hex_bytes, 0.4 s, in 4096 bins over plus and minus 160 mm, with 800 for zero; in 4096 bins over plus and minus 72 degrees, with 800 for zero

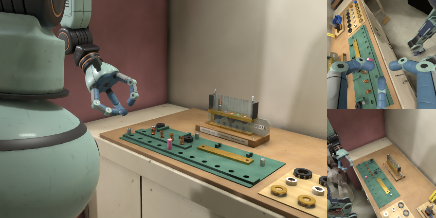R -97 230 831, 58 67 -45, -72 69 10, 33, tips 0 -24 133, 21 13 133, -21 13 133. Base. Camera 341, 0 26 97, 100 -1 0

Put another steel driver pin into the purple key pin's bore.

75394E6F756E8628FAC47800800800800800800800800800800800800
